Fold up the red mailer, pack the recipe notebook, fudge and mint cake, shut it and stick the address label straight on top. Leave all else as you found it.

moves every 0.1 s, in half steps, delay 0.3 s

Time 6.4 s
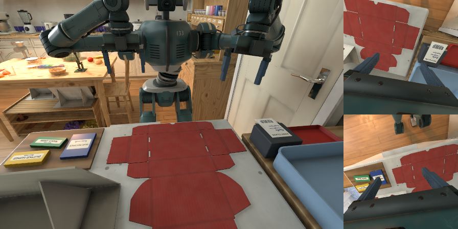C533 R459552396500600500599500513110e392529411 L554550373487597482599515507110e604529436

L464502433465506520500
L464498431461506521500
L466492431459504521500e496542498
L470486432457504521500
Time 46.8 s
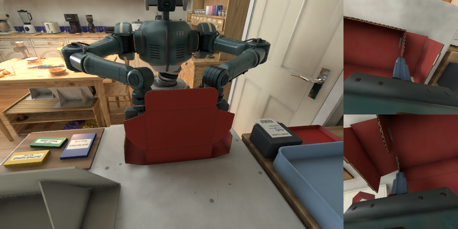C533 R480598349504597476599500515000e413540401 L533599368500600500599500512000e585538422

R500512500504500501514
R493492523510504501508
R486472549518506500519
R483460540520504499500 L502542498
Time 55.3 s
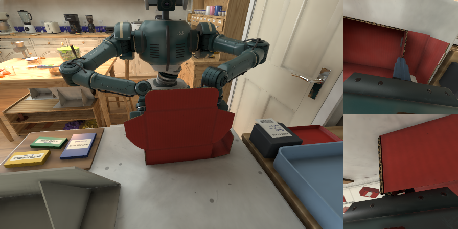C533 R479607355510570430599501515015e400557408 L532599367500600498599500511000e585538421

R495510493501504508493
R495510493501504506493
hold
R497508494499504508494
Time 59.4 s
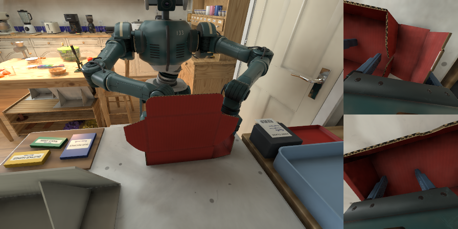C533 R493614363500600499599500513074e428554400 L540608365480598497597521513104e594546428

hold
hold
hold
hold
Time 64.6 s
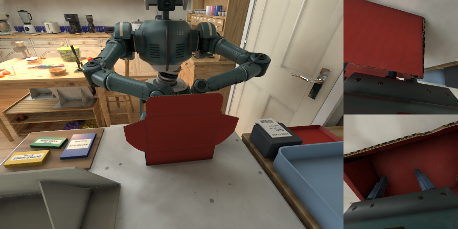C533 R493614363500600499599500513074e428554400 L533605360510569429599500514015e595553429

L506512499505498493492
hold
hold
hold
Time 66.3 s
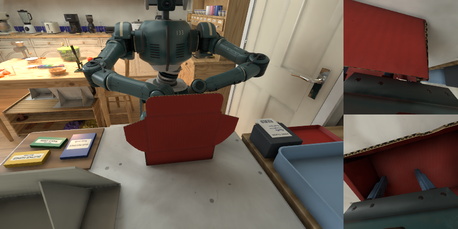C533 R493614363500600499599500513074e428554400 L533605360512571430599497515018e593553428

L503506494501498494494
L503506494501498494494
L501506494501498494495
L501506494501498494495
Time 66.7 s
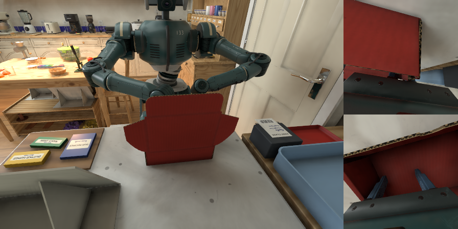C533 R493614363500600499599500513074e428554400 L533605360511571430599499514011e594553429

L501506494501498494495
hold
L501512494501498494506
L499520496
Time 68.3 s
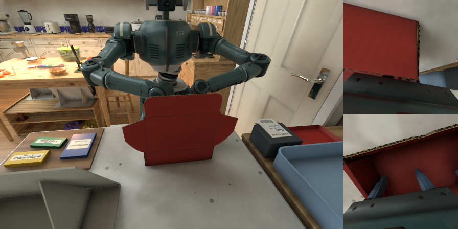C533 R493609363500600500599500513074e427553399 L532607360510574433599498513030e594553429

R494446497500498500504 L502452516534496504500
R484450498 L506456515535494507500
R470460500500500502505 L514456514533488508500
R459470503 L525460513527478508500
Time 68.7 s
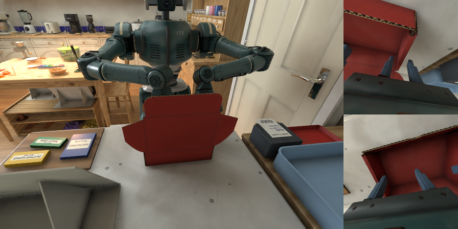C533 R493595362501600500599499514074e426545398 L533595363508586450599500515036e594544427

R451482502500500500509 L531466508521472509500
R447488503 L538470505517468508500
R445492503502500500504 L540472503515466508503
R445492503 L540474503515466508500
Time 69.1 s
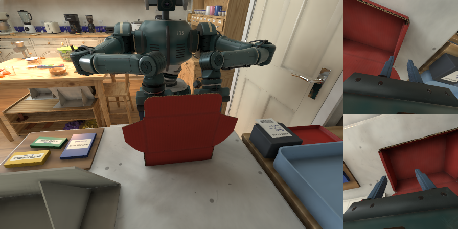C533 R486588362500600499599500514080e421542399 L536586365507594468596502527036e594540427

R445492503500500500504 L540474503515466508496
R445492503 L540474503515466508500
R445492503500500500505 L538474503515468508496
R445492503 L538474503513468508500
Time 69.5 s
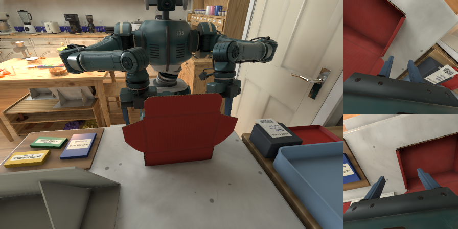C533 R472586363500600500599500514091e408541402 L546579366506598483585504553035e596536428

R445492503500500500503 L538472505513466508500
R447492503 L540472505515466508500
R459496503 L530478502511474505500
R482500502
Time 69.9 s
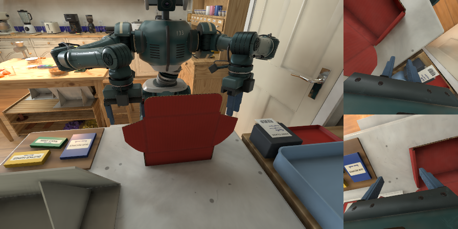C533 R462584363500600500599500514099e401541405 L553574367503600493571502570031e597535429

L502500500502498500503
R500500500
L500502500500500500496
hold
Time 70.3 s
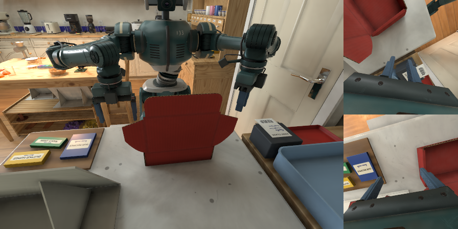C533 R455583364501600500599499514099e395541409 L558570368500600500560500580034e597533430

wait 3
L500500500
R500498502 L500498502
L499498504
R500498502
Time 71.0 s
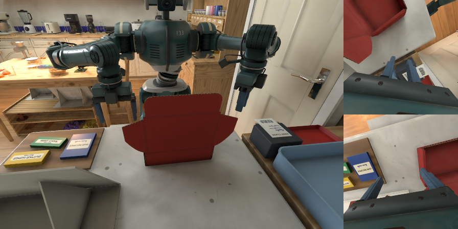C533 R455583364500600500599500514099e395541409 L558571368500600500560500580030e597533430

hold
L500500500
R500500500500500500505
R476506501
R439514500
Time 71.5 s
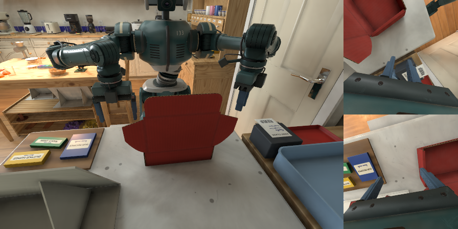C533 R455583364500600500599500514099e395540409 L558570368500600500560500580030e597533430

R411522501
R399524501500502500500
R397526501
R397530501
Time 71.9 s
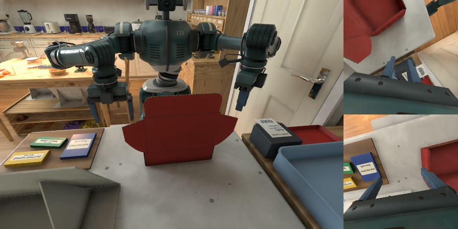C533 R449584364500600500599500514104e390541411 L558570368500600500560500580030e598533430

R405540498
R420550494
R446542495
R476520499
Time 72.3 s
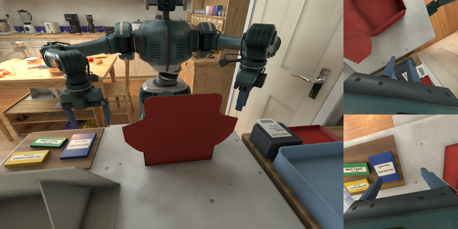C533 R424591365501600500599499513104e376543425 L558570368500600500560500580030e597533430

hold
hold
R500506498
R499534492
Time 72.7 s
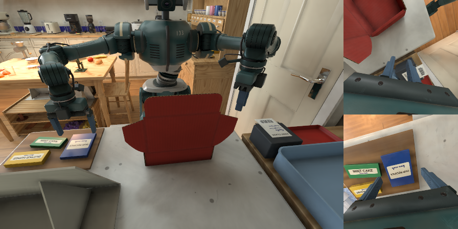C533 R415598364501600500599499513104e374545428 L558570368500600500560500580030e597533430

R498562488
R499564490
R501550496500498500500
R500526500
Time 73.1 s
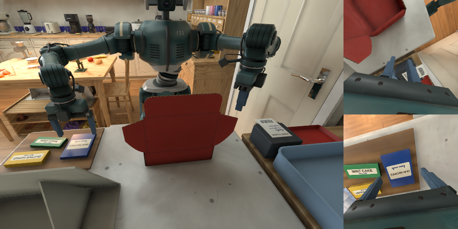C533 R415601363501600500599500513104e374546427 L558570368500600500560500580030e597533430

R500508500
hold
R500500500500500500481
hold
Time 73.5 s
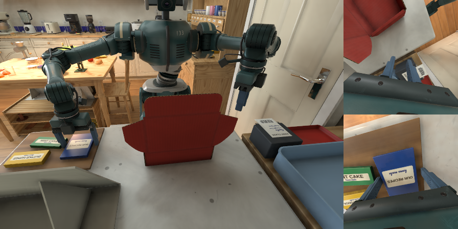C533 R415612362500600500599499514104e375549426 L558570368500600500560500580030e597533430

hold
hold
R500500500500500500493
hold
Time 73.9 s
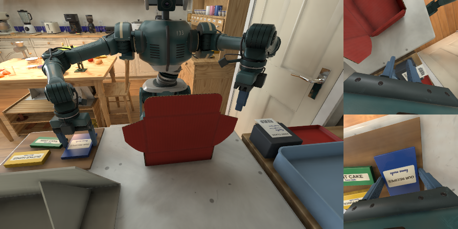C533 R415612362501600500599499514090e375549426 L558570368500600500560500580030e597533430

R500498500
R500480500
R500460500
R500448500
R500448500
R500466500
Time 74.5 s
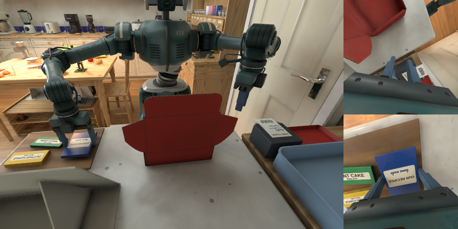C533 R415608362500600500599500514089e375548426 L558570368500600500560500580030e597533430

hold
hold
hold
R520468503
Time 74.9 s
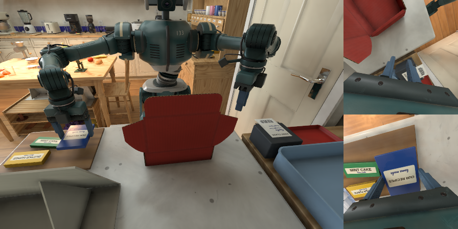C533 R415600362500600500599500514089e375546426 L558570368500600500560500580030e597533430

R542438503
R568440503
R589460501
R601480499
R603492497e552496454
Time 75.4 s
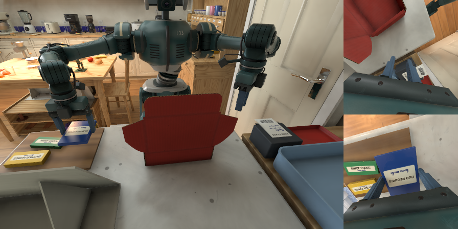C533 R419594362500600500599500514089e376544425 L558570368500600500560500580030e597533430

R605498497e561494451
R603498497 Le500494500
R603500497
R605498497
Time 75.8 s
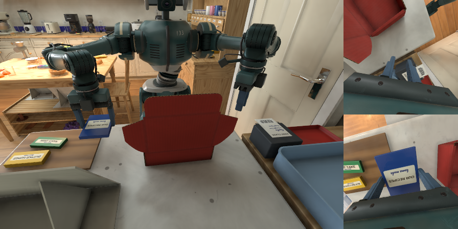C533 R440588362500600500599500514089e386543415 L558570368500600500560500580030e597533430

R605500499
R605500501
R604500503
R604500503
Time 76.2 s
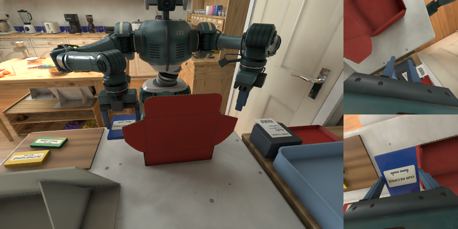C533 R462588362500600500599500514089e401542405 L558570368500600500560500580030e598532430

R604500503
R604500503
R604502503
R598510505
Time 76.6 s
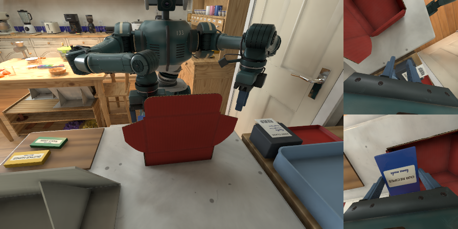C533 R485588362500600500599500514089e420542399 L558570368500600500560500580030e598532430

R578540502
R553572499
R524588499
R506588499
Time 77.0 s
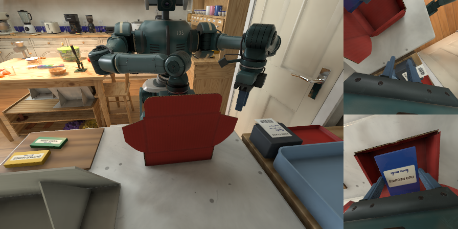C533 R507589363500600500599500514089e441541398 L558570368500600500560500580030e598532430

R498572498
R498550500500500500500
R500526500
hold
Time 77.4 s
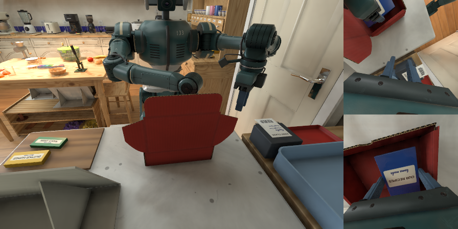C533 R515606363500600500599500514089e448549400 L558570368500600500560500580030e598532430

hold
hold
R500504500500500500514
R500504500500500500509
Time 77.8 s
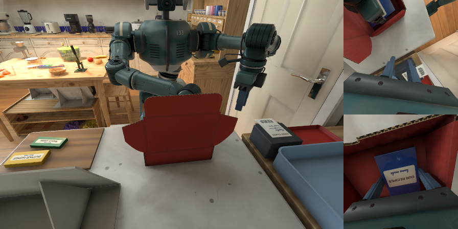C533 R515613363500600500599500514089e449552400 L558570368500600500560500580030e598532430

hold
hold
R500476500
R500440502
R496410503
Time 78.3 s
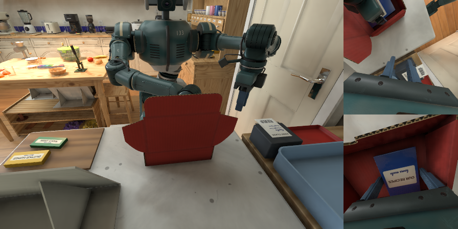C533 R515613363500600500599500514098e449552400 L558570368500600500560500580030e598532430

R485400504
R461412503e459466491
R431440501
R405468500
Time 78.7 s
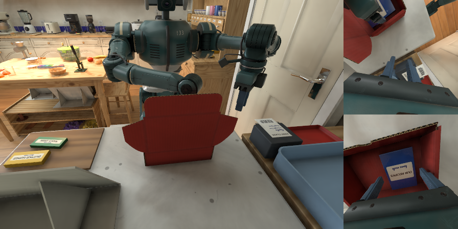C533 R514602363500600500599500514098e448547399 L558570368500600500560500580030e598532430

R393486498
R391496498
R391500498
R391500498
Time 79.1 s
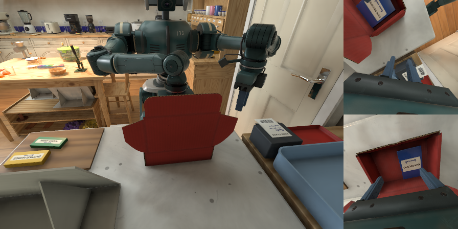C533 R501588364500600500599500514098e434542398 L558570368500600500560500580030e598532430

R391500498500502500500
R394500494500510500503
R396500491502522500500
R407502488502530502494
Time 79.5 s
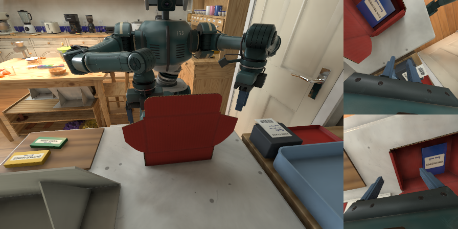C533 R477587363500600500599500514098e412542401 L558570368500600500560500580030e598532430

R421502488500534502500
R433502487500536500494
R437502486500538500500
R437504486500538500500
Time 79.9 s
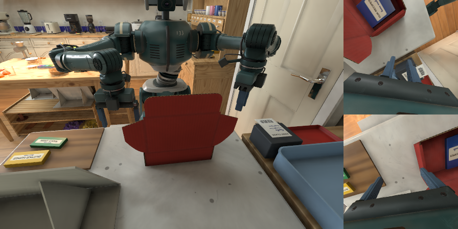C533 R453588361500600500600500497095e394543409 L558570368500600500560500580030e598532430

R439504486500538500500
R439502486500538500497
R439502486500536502507
R439502486500536502500
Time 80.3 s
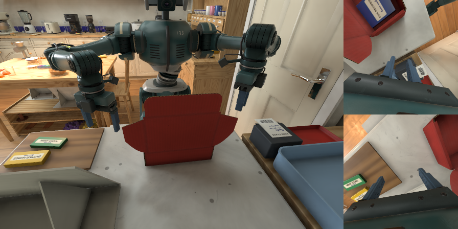C533 R441588358500600500596499472093e389543413 L558570368500600500560500580030e598532430

R439504488500536500500
R439504488500538500496
R441502486500538500500
R439502486500536500500
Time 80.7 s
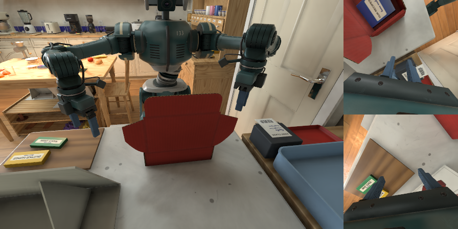C533 R428589355500600500585500447090e384543417 L558570368500600500560500580030e598532430

R439502486500536500500
R439502486500538500497
R441502486500536500507
R439504486500536500500
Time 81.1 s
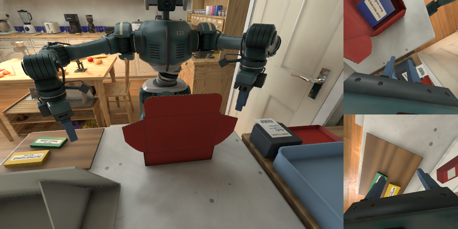C533 R413589352500600500564500423086e380543420 L558570368500600500560500580030e598532430

R439504488500536500500
R435506488500538500497
R431510485500538502500
R429524485500530502500
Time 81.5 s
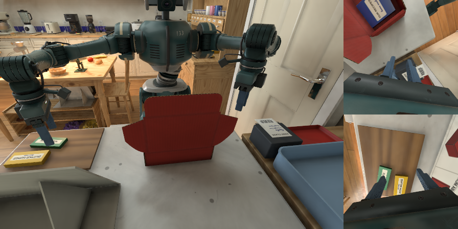C533 R401590349500600500543500410083e379542421 L558570368500600500560500580030e598532430

R429542487500518500500
R445540491500510500500
R474522497
R496504499
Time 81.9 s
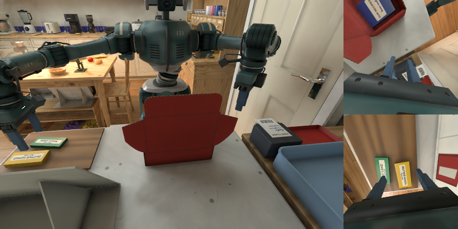C533 R385594346500600500516500401080e379544421 L558570368500600500560500580030e598532430

R500498500
hold
hold
R497534496
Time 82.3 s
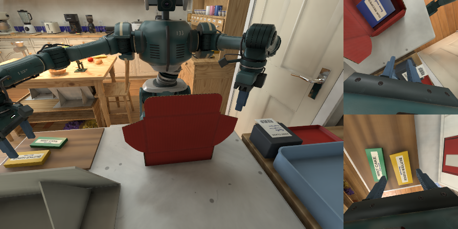C533 R379598345500600500514500401080e380544421 L558570368500600500560500580030e598532430

R493564493
R495568495
R498550498
R500526500
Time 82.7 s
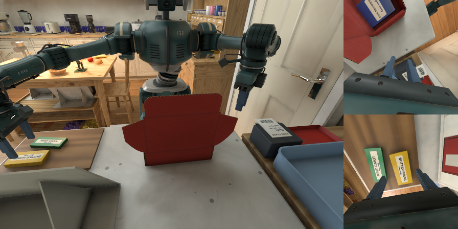C533 R379600345500600500514500401080e380545420 L558570368500600500560500580030e598532430

R500508500
R500500500
R500500500500500500470
hold
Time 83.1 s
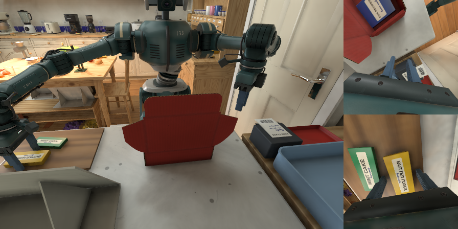C533 R378612344500600500514500401080e382549419 L558570368500600500560500580030e598532430

hold
hold
hold
hold
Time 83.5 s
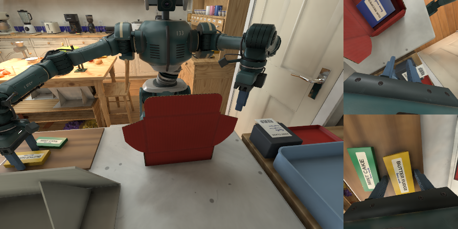C533 R378612344500600500514500401066e382550419 L558570368500600500560500580030e598532430

R500496500
R500480500500500500493
R500460500498500500504
R500448500
R500448500500500500500
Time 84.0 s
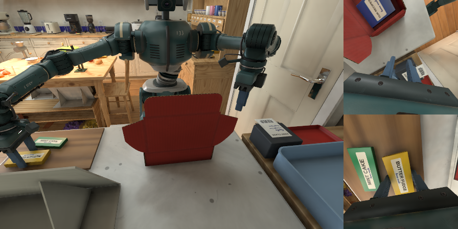C533 R378612344500600500514500401054e382549419 L558570368500600500560500580030e598532430

R500466500
hold
hold
R500500500
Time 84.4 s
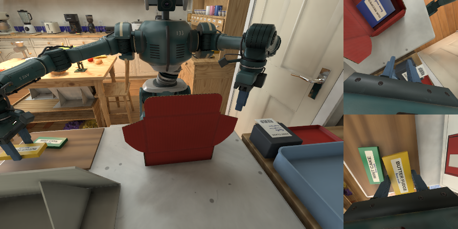C533 R378602344500600499514499401054e380546420 L558570368500600500560500580030e598532430

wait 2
R518470502500486500500
R535442507500470500500
R549440510500464500500
R559460512500464500500
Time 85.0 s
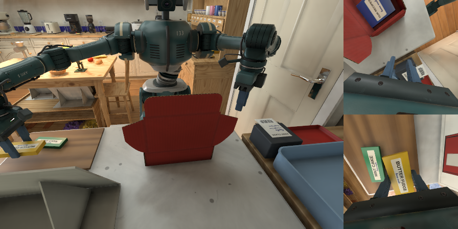C533 R378600344500600500514500401054e380545420 L558570368500600500560500580030e598532430

R565478510500464500500
R569490513502464500500
R573496515502462500500
R573500515500462500500
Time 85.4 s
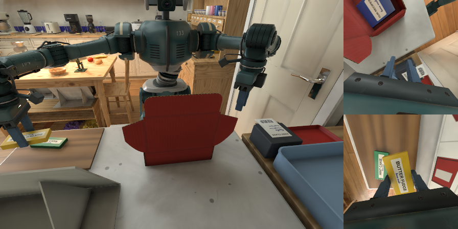C533 R388590346500600499537499407054e379542421 L558570368500600500560500580030e598532430

R573500513500464500500
R575498514500464498500
R575498514500464498500
R573500513500464500500
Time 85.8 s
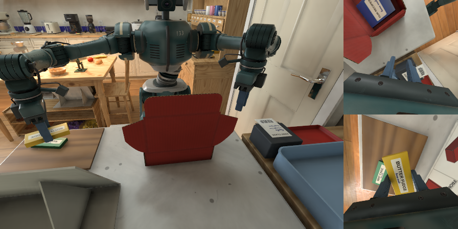C533 R403589349499600500562500421054e380542421 L558570368500600500560500580030e598532430

R573500513500462500500e521496480
R573498515500462500500e518494484
R573498513500464500500
R573500513500464500500
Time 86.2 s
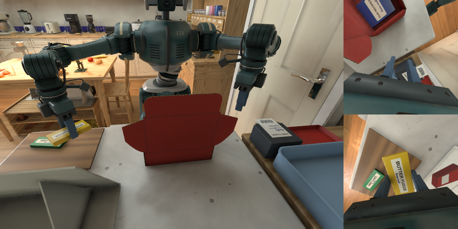C533 R420588352500600500581500441054e383543418 L558570368500600500560500580030e598532430

R573498513500464500500
R573498515500464500500
R573498515500464498500
R575498514500464498500
